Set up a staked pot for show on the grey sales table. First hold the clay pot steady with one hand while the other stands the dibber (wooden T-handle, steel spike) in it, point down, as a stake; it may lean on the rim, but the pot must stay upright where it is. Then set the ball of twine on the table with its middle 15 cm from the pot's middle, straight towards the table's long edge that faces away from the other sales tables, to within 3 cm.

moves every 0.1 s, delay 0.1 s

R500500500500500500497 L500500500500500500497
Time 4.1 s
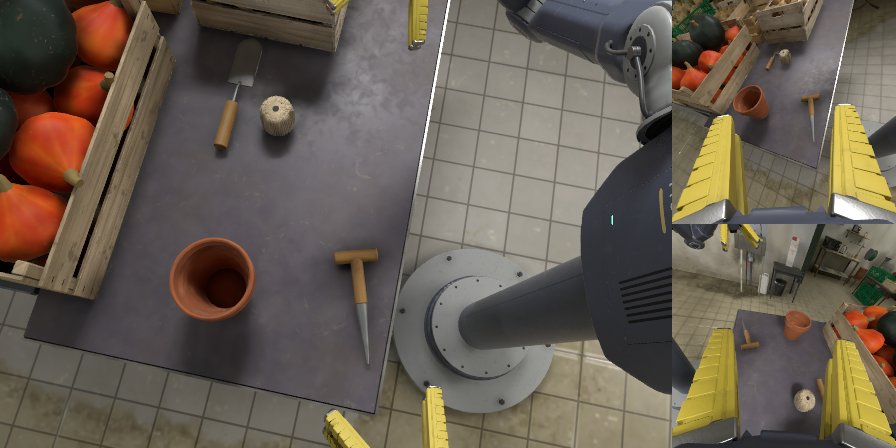C574 R516671378462532413408483535110e600712419 L516679242471553580595522520110e577703145

R500505495501499500500 L495503502500499499500
R500512488502498499491 L486507505500498499490
R499523479504497498500 L475511510500497498500
R499531472506495497492 L465515514500496497493
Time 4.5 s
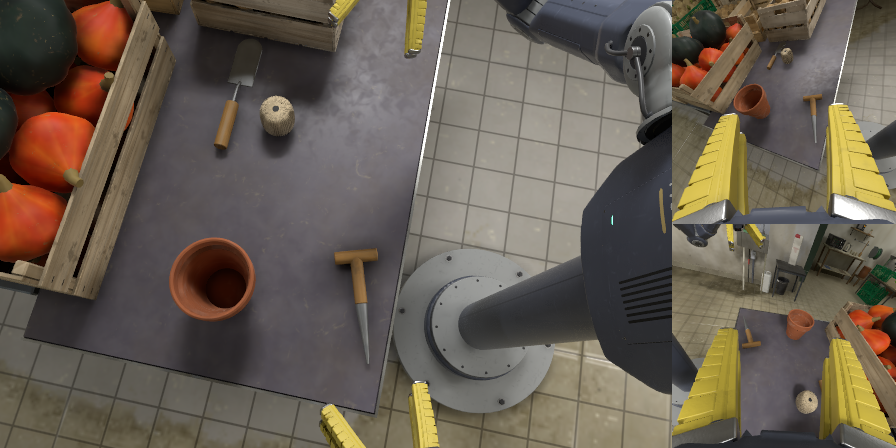C574 R515676374464535413407483532101e600713418 L511681244470553579595520523100e574705148

R499537466507494496500e500506493 L458519516499495496500
R499539464507494496493e498507491 L456521517499494496492
R499540462507494497500e496507492 L455522517499493496500
R499541462507493497492e494506493 L454522517499493496491
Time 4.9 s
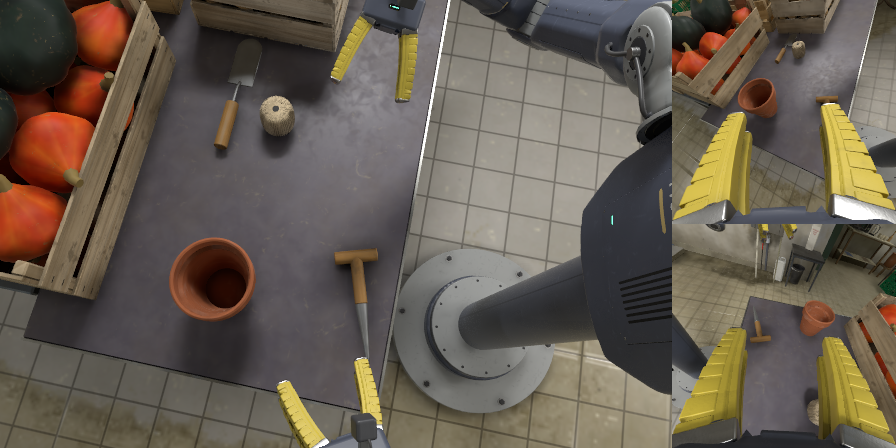C574 R515693358475545415403486521089e600716415 L492690251467556576594515530087e562708158

R498541462507493496500e491506492 L454521517499493497500
R498540463508494496493e489506491 L454521518500493497491
R499540463508494496500e487506490 L454522518500494496500
R499540463508494497493e485507489 L454522517499494496491
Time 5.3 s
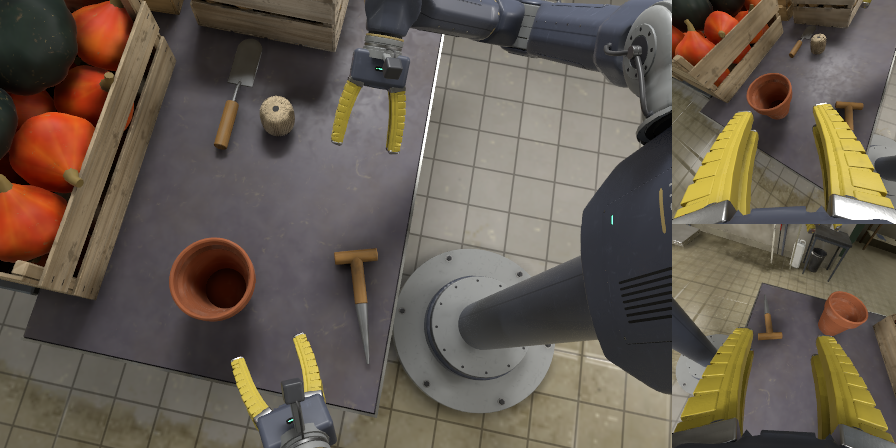C574 R514710342486556418401490510076e595718411 L473699259464558573592509538072e551710170

R499541463508494497500e484508487 L454521517499493496500
R499540463507494496492e481508485 L454521518499493497491
R498540463507494496500e480508483 L454521517499493497500
R498540463508493497492e479509480 L455521517499493496492
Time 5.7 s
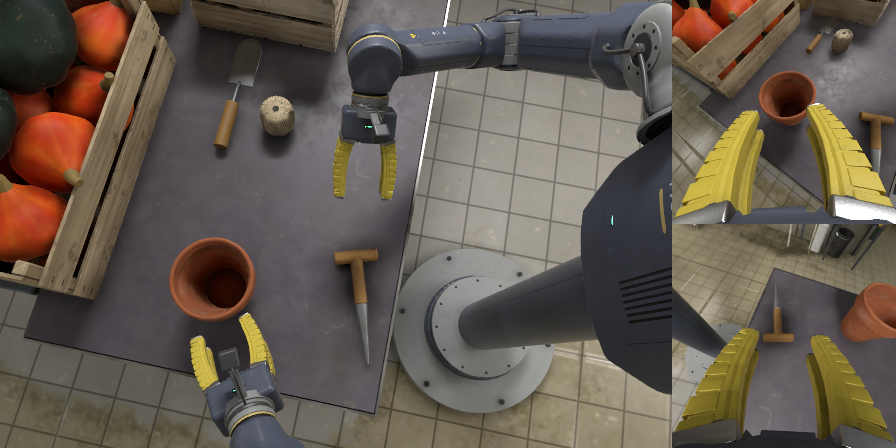C574 R514725328496563423400494501063e590721407 L456708266462561570590505544058e544710180

R499537466507494497500 L459520516500494497500
R499532470506495497500 L464517514500495497500
R499524478505497498500 L472512509499495498500e487497523
R499517484504498499500 L480509506499496499500
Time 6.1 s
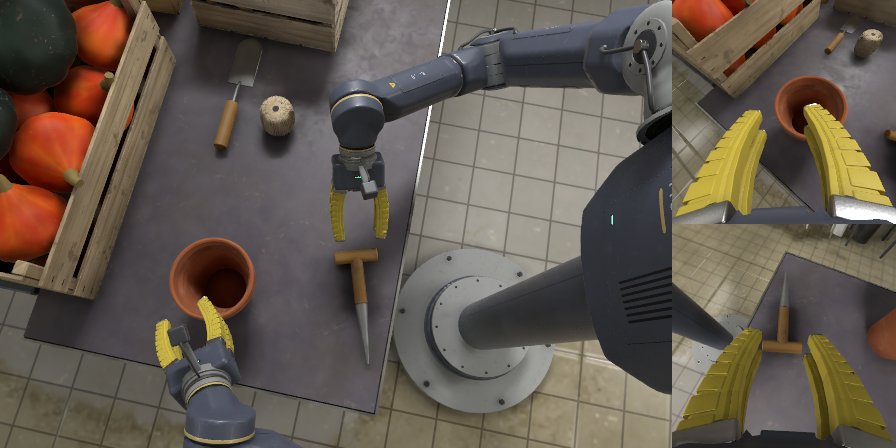C574 R513741313506571430400499491056e580725398 L438716273460564566586500551051e533708196

R500509491 L489505504
R500504497501499500500 L495502501
hold
R500500500
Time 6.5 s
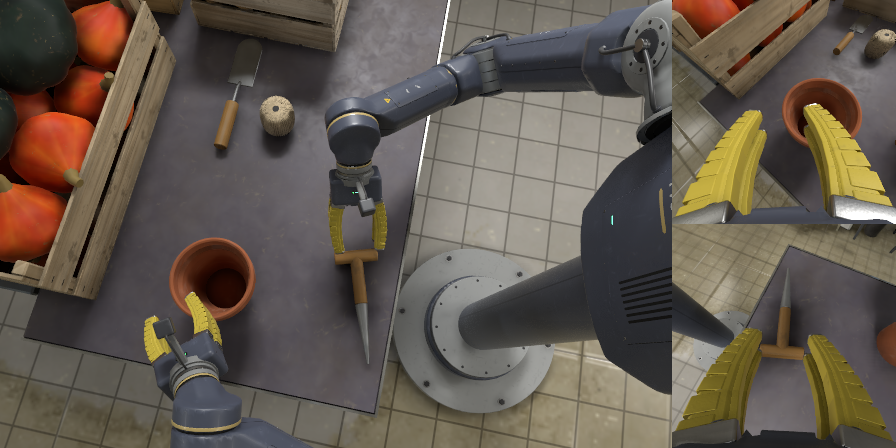C574 R513744311507572431401500490056e578725396 L436717274459564565585500553051e532707198

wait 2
R500501500 L499501501
R501507495 L496507505
R501516489 L493515510
R501524484499500499500e507511483 L490522515
